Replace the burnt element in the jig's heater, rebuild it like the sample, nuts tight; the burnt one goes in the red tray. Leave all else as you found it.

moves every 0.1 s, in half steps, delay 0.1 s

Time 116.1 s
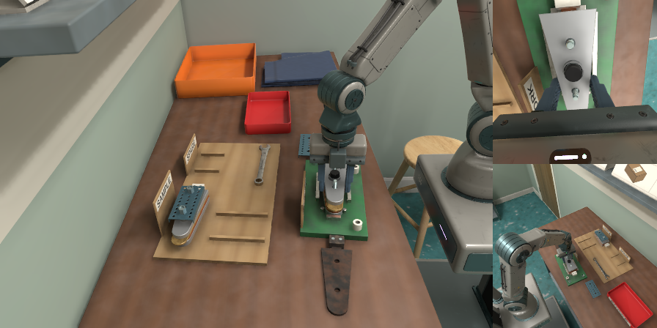C535 R538642425500600500599500485045e599529456

R500510500500500500513
hold
hold
hold
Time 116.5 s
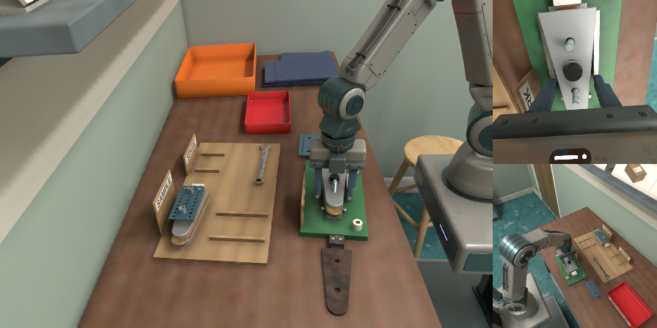C535 R538643425500600500599500485058e598529456

hold
hold
R501480502
R501458502
R500442500
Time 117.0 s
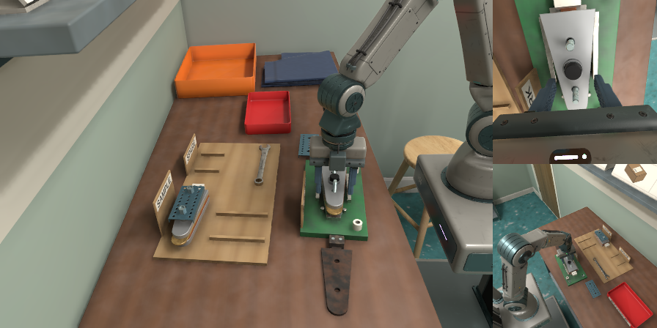C535 R538640425500600500599500485058e599529456

R502440505
R519448529
R539460557
R552478577
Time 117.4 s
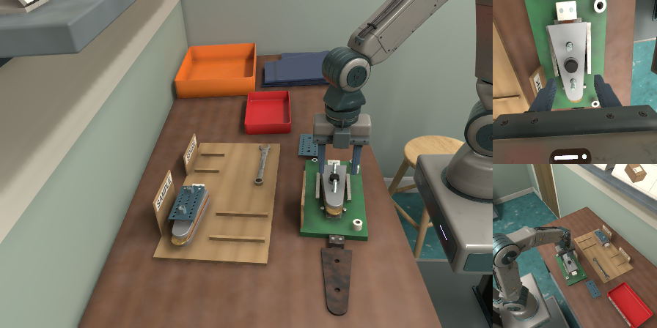C535 R541629429500600500599500485058e610525452

R558496584500502500473
R556512585
R550526576
R533542549
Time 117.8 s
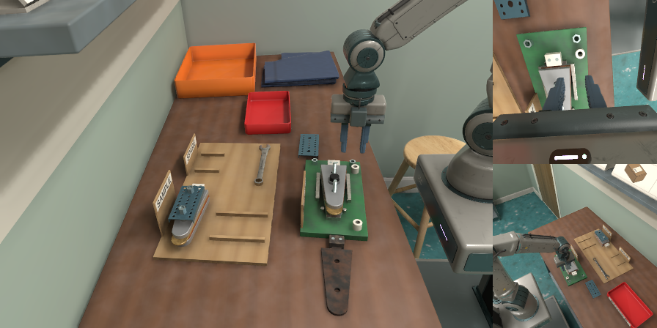C535 R553629446500600500599500484031e626523443

R513550518
R502534504
hold
hold
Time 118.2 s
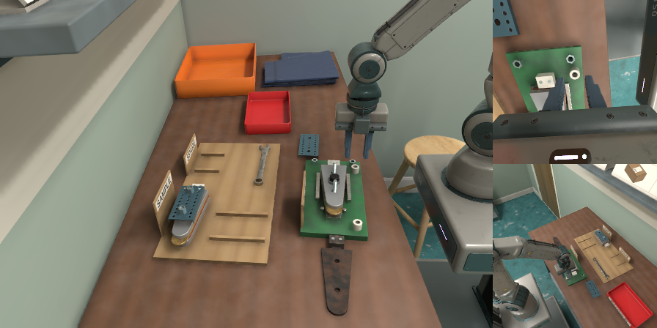C535 R556637450500600500599500484031e624523445

hold
R499522498
R499542498
R499548498
